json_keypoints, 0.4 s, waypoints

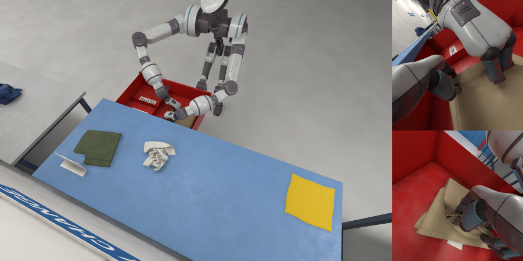R 687 -144 659, 0 -11 -99, 3 99 -11, 1, tips 20 52 151, 29 73 154, 5 73 153. L 806 -143 656, -1 -11 -99, 3 99 -11, 0, tips 24 -53 150, 30 -75 155, 5 -72 152. Base. Camera 1621 437 2011, -50 -21 -84, -36 93 -2
{"right": {"points": [687.2, -131.4, 777.9, 686.8, -154.9, 659.8, 687.6, -133.8, 657.5], "thumb": [20.4, 51.6, 150.7], "index": [29.0, 73.3, 153.8], "middle": [5.5, 73.3, 153.2]}, "left": {"points": [806.8, -130.1, 775.3, 806.4, -133.0, 654.9, 805.8, -152.9, 657.1], "thumb": [23.8, -53.0, 150.2], "index": [30.0, -74.7, 154.6], "middle": [5.5, -71.7, 152.5]}, "base": [0.0, 0.0, 0.000]}

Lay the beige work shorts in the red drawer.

{"right": {"points": [687.7, -147.9, 769.0, 688.2, -172.4, 651.1, 687.9, -152.5, 648.7], "thumb": [24.2, 70.0, 143.4], "index": [28.8, 57.8, 147.9], "middle": [5.9, 67.0, 150.4]}, "left": {"points": [806.3, -137.5, 768.2, 805.8, -141.9, 647.8, 806.4, -161.8, 650.2], "thumb": [24.6, -69.8, 143.2], "index": [28.9, -57.2, 148.2], "middle": [6.4, -68.0, 150.7]}, "base": [0.0, -0.1, 0.000]}
